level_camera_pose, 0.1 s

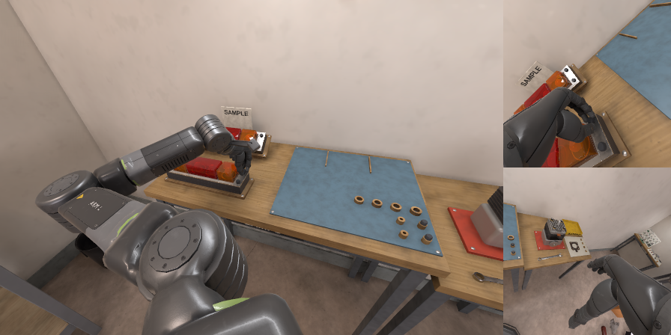R 395 147 2, 0 100 0, 93 0 36, 96, tips 15 -12 123, 21 106 124, 4 106 125, -13 107 122, -28 104 102. L -59 423 548, -1 100 4, -41 3 -91, 7, tips 14 -33 125, 24 -55 126, 6 -54 126, -10 -42 60, -21 -41 54. Base. Head 69 36. Camera 484, -5 61 79, 100 7 0
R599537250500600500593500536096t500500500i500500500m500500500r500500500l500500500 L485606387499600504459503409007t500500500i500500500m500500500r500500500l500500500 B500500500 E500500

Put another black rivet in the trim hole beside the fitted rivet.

L485607387499600504459503409000t501485495i499506497m500507496l500501501
